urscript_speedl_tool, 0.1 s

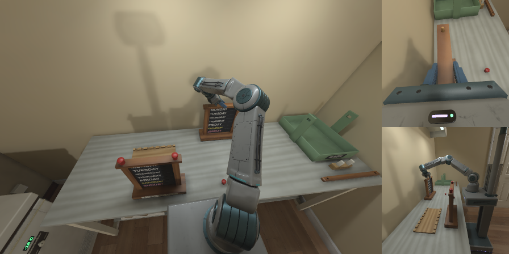R 219 492 706, 74 67 9, 11 1 -99, 35. Base. Camera 800, 0 71 71, 100 0 0

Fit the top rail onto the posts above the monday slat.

speedl(in_tool([0.000, 0.000, 0.000, 0.00, 0.00, 0.00]), a=5)
rq_move(102)
set_base([0.000, 0.000, 0.00])
